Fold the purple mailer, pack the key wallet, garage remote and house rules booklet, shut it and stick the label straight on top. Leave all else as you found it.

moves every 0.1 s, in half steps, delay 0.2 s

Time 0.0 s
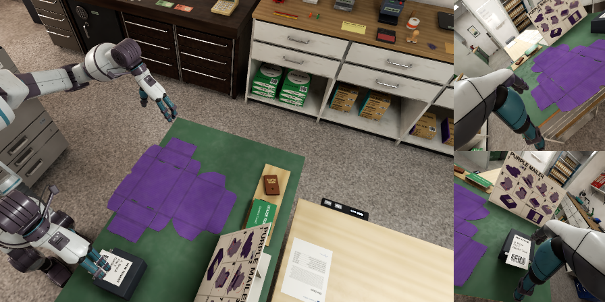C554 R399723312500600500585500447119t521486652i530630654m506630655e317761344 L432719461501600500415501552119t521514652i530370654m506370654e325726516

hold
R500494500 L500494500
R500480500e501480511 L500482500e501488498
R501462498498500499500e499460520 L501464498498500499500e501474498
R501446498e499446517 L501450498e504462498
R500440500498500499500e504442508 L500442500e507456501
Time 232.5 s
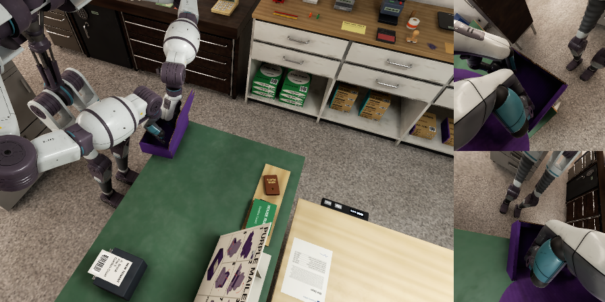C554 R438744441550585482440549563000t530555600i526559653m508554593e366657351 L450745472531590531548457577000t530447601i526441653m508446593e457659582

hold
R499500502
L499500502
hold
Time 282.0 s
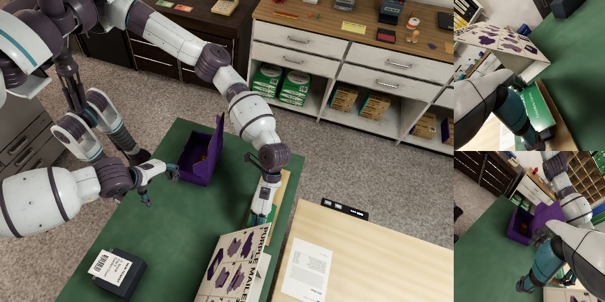C554 R448715367515598491552500585095t521500653i530615655m505615655e330641298 L539749359517598495531500595119t521516651i530367652m506367653e489676482

Rt500500499i500499500m500499500 Lt500493502i500505502m500499500
Rt500501500i500499500 Lt500485504i500510503m500502501
Lt500481505i500510503m500505501
Li500511503m500506501
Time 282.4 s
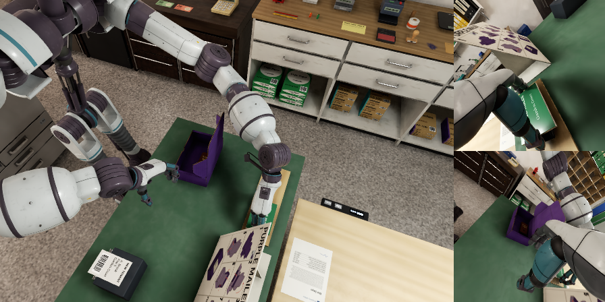C554 R448715367515598491552500585090t521503653i530613655m505613654e330641298 L539749359517598495532500595119t521514651i529370653m506370654e489675482

Lt501482504i500512503
Ri500501500
hold
hold
hold
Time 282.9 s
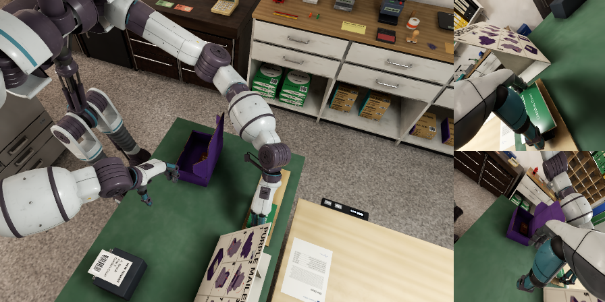C554 R448715367515598491552500585090t522503653i530613655m505613655e330641298 L539749359517598495531500595119t521513652i530371653m506371654e489675482

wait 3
L500498500
L500482500e508486506
R501500498 L500460500e514476512
R507502495502500501500 L500434500e519468518
R515506492503502505500 L496424507e520466522
R533512486506508508500 L495428522500498503500e523468538
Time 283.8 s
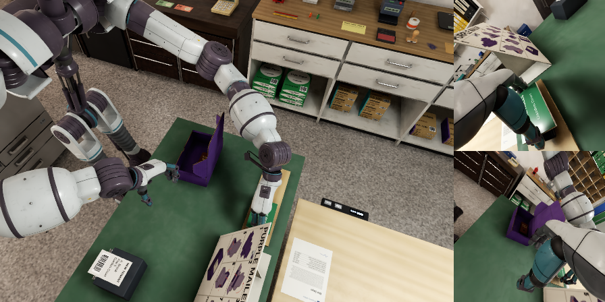C554 R449715367515598491552500585090t522503653i530613655m505613655e330641298 L539745359517598495531500595119t521512652i530371653m506371654e491673484

R552516482509516511500 L495434537502498504500
R563520488509526511500 L491450560503498505500
R566516496505532510500 L491456576
R567510504502536507500 L489460590502498504500
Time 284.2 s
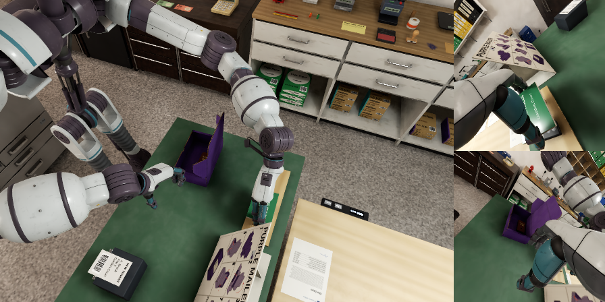C554 R454717365510599495557499582090t522503653i530613655m505613655e336644298 L538730363516599495531499595119t521512652i530371653m506371654e495666491

R565506510502536504500 L487468599502498504500e513484603
R563504512502536501500 L489474603502498504500
R563502512502534501500 L490476607502498504500
R563504512502532501500 L490484607
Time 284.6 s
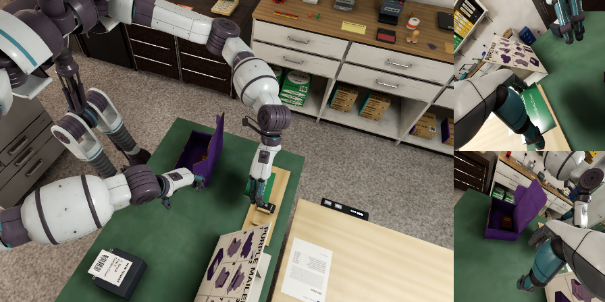C554 R468720365502600497575500566090t521503653i530613655m505613655e348649298 L536722381515599497529499596119t521512652i530371653m506371654e499663511

R565502513500530500500e559518508 L490486607502498504500e491490603
R565502513497530500500 L488488607e487488602
R565500513498530499500 L486488609e481488602
R563504512500530500500 L483492609e476492600
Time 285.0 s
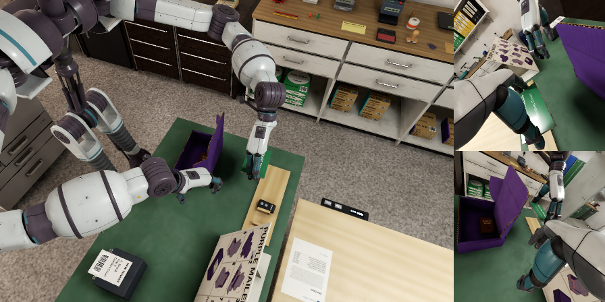C554 R481721367500600499589501546090t521503653i530613655m505613655e360654300 L533718403514599497528499596119t521512652i530371653m506371654e498662533

R565506510498528499500 L482494608500500503500e471492599
R568506510498528499500 L480496607e467490598
R570508510498528499500 L479500605e463490597
R572510508498530499500 L476500606e457488597
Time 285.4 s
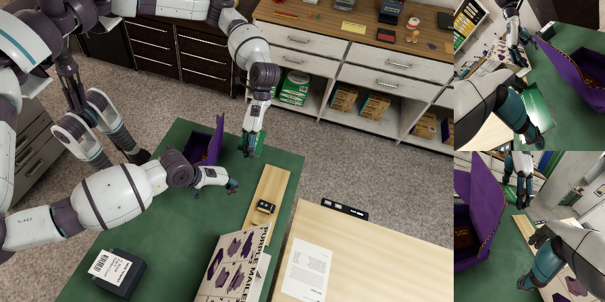C554 R494722370498600499596502527090t521503653i530613655m505613655e372659303 L530716425513599497528499596119t521512652i530371653m506371654e493659555

R572512508498530499500 L473500606499500502500e451486595
R573514507498530499500 L469502605e447484594
R576518504497532497500 L462506604e444482591
R577524502497532497500 L456510599500500500500e439480590
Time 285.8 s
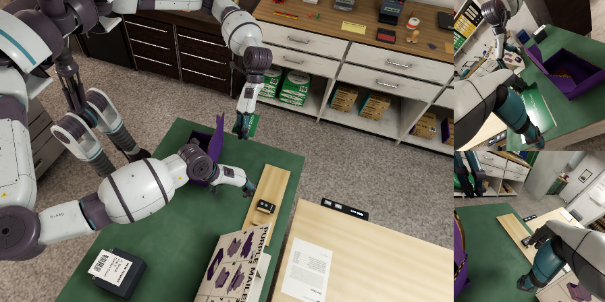C554 R509724371498600500600502506090t521503653i530613655m505613655e386664309 L525716447513599497527499596119t521512652i530371653m506371654e484657575

R581526500498534496500 L451508595
R585528499498536496500 L444508591498500499500
R585534499497536497500 L436512588500502497500
R584534497497534497500 L436512582500502497500
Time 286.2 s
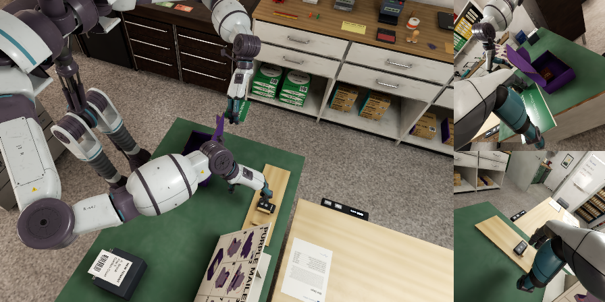C554 R525729372498600501598502483090t521503653i530613655m505613655e400670317 L516717467514599496527500596119t521512652i530371653m506371654e471652594

R574532497497532497500e566518556 L442510571500502497500
R547520498497522497500 L464506543
L486502514
R503500497
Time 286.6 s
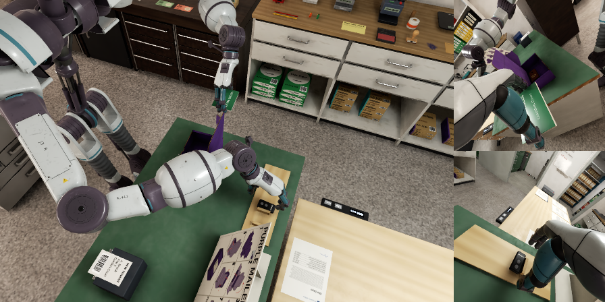C554 R542736372498600501591502459090t521503653i530613655m505613655e415675329 L503720485517598495528500596119t521512652i530371653m506371654e456646610

hold
hold
hold
R502498501 L500500503t499483504m500506501
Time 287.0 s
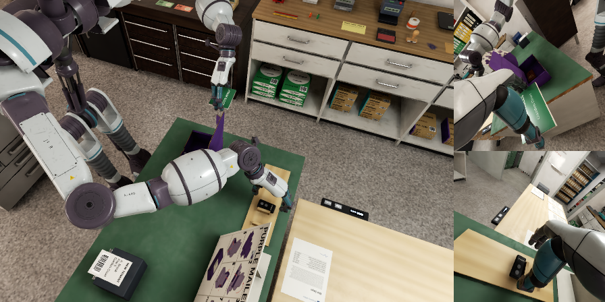C554 R544737371499600500589501455090t521503653i530613655m505613655e417676331 L501720486517598496529499596119t521512652i530371653m506371654e454645611

R503500503
R502500501
hold
L500498500
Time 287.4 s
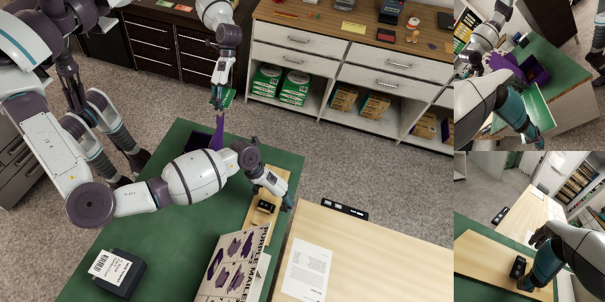C554 R545736372500600500589500455090t521503653i530613655m505613655e417676331 L501720487517599496529499596119t521513652i530371654m506371655e454645611

hold
R497514500500494500500t500503500i500497500m500497500
R493540496500486500500t500502500i500499500m500499500
R491560495500486500500t500508500i500495500m500497499
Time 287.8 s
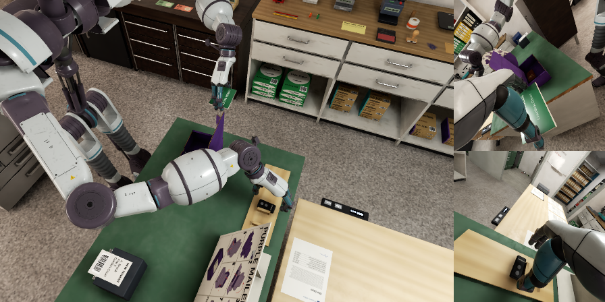C554 R545736372500600500589500455090t521503653i530613655m505613655e417676331 L501720486517599496529499596119t520513652i530371654m506371655e454645611

R494560498501492498500t500501500i500499500m500499500
R500548500t500504500i500497500m500498500e495516506 Lt501482504i499510503
R499538502t500498500i500501500m500500501e499510507
R500524503t500498500
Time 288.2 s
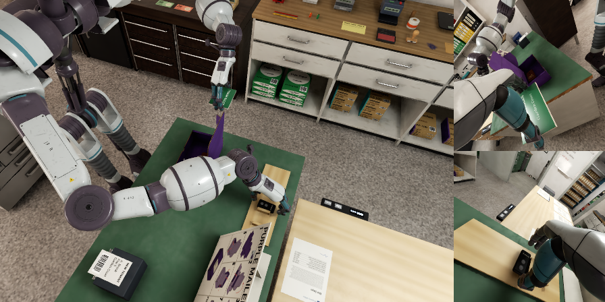C554 R543746371500600500593500463081t522508653i530610655m506610654e414680331 L501720486517599496529499596119t520513652i530371654m506371655e454645611

Ri500501500
hold
Rm501500500
R500504497
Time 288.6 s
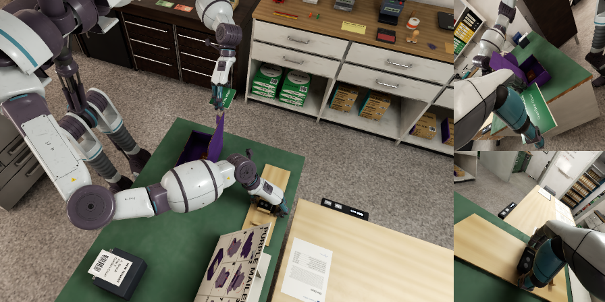C554 R543751372500600500593500463083t521506653i530610655m505610655e414681332 L501720487517599496529499596119t521512652i529370653m506371655e454645611

Rt500502500i500497500m500497500 Lt500484504i500511503
Rt500506500i500494500m500493500 Lt500485504i500510503m500505501
Rt500509500i500491500m500490500 Lt500486504
Rt500511500i500489500m500488500 Li500509503
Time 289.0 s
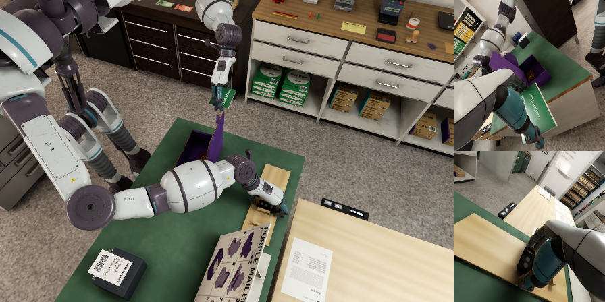C554 R543752371501600500593499463083t521506653i530610655m506610654e414681332 L501720486517599496529499596119t521512652i529370654m506371655e454645611

Rt500510500i500489500m500488500 Lt500489502i500508502m500505500
Rt500509500i500495500m500495500 Lt500494501
Rt500501500i500499500m500500499 Lt500509497i500494498m500500499
Rt500508499i500497499m500499499 Lt500511497i501493497m500500499
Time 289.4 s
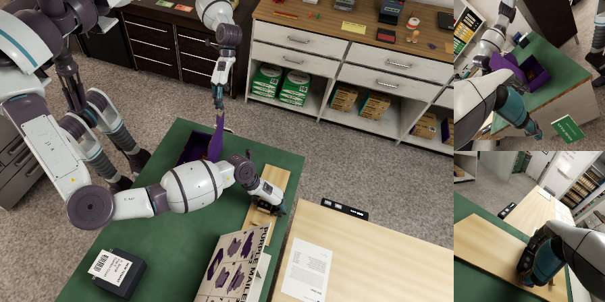C554 R544752371501600500593499463065t522515654i530600655m506599655e414681332 L501720486517599496529499596099t521498656i529381657m506376656e454645611

Rt501513498i500493499m500497499 Lt500510497i501493497
R500500500500500500500i500492499 Li500495498
Rt501514498i500489499m500493499 Li500495498
Rt500514499 Li500495498
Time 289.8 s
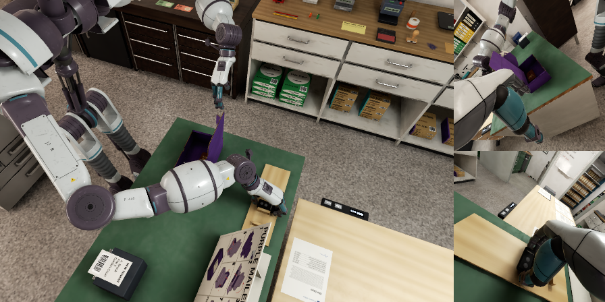C554 R543752371501600500593500463064t522516653i530600654m506600654e414681332 L501720487517599496529499596105t521505654i530382657m506378654e454645611

R501500498 L500500500t500496501i500492498m500501500
Lt500490502i500496499m500503500
Lt500487502i500499500m500505500
Lt500503499i500496499m500499500
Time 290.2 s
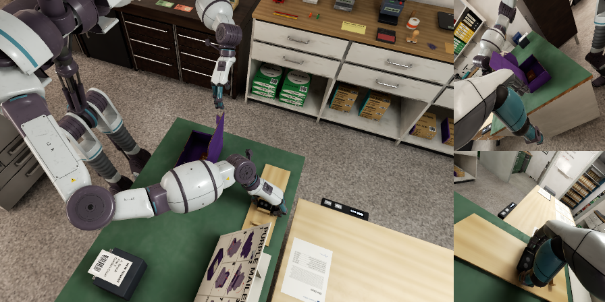C554 R543752371501600500593499463063t521515653i530599654m506599654e414681332 L501720486517598496529499596106t521504653i530379656m506378654e454645611

R500494500 Li500499498
R500474500
R499450502 Li500502499
R496428505500496500500
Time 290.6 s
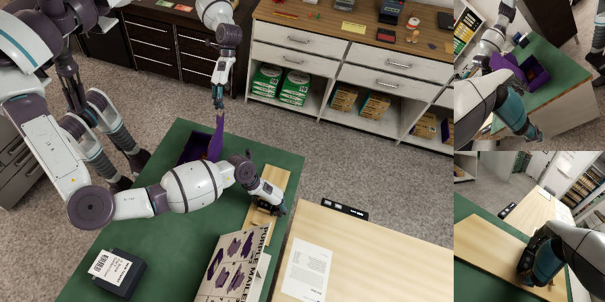C554 R543751371501600500593500463063t521515653i530599654m506599654e414681332 L501720486517599496529499596104t521502654i530377655m506379654e454645611

R488416511500492500500e497462476
R475408523500484500500e487456468
R464404530500476500500e480456462
R453406536502468501500e474458462
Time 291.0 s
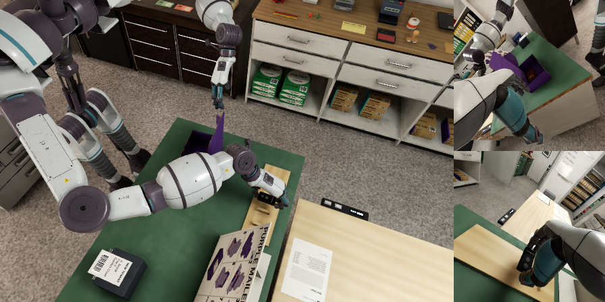C554 R542735373501600500594499466063t521515653i530599654m506599654e413676329 L501720486517599496529499596107t521505653i530378654m506378654e454645611

R449410535502466501500e471458463
R446408536503464500500e469456463
R442412535504464501500e469456466
R439414535503464503500
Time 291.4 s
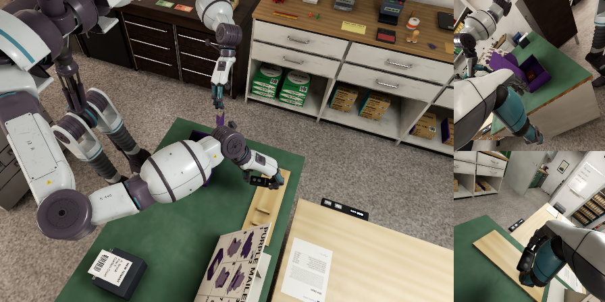C554 R532716380502600500599498488063t521515653i530599654m506598654e408667321 L501720486517598495529500596107t521505653i530378654m506378654e454645611

R436412535503462500500
R433420535503460500500
R432424534503460500500
R430430533504460501500
